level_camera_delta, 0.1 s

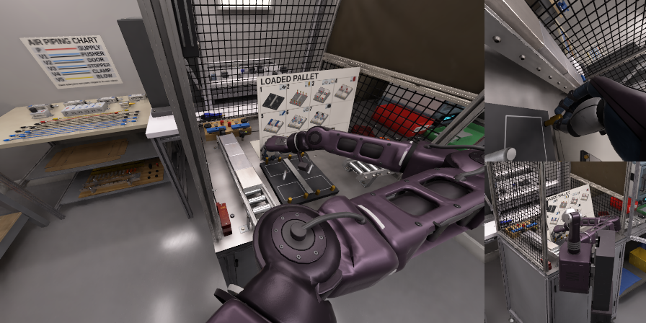R 95 397 444, -14 93 33, -90 -26 34, 3, tips 12 32 105, 21 49 106, 5 46 105, -9 36 47, -18 35 43. Base. Head -60 43. Camera 447, 0 68 73, 100 0 0

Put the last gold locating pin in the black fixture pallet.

R499500501500500500497t503511497i498492497m500497498r500500500l500500500 B500500500
